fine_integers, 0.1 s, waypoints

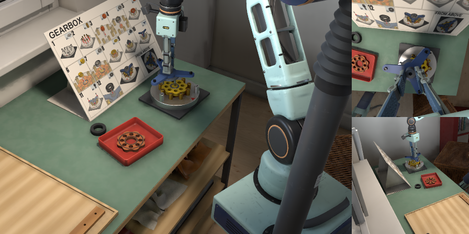R 579 -79 148, 0 1 -100, 62 -79 -1, 27. Base. Camera -346 660 903, 59 -50 -63, -62 -78 4
57931,-7927,14816,-29632,-10259,16,2677,0,0,0

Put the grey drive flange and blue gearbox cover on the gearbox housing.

58157,-11037,12849,-29679,-10256,-21,0,-47,30,0
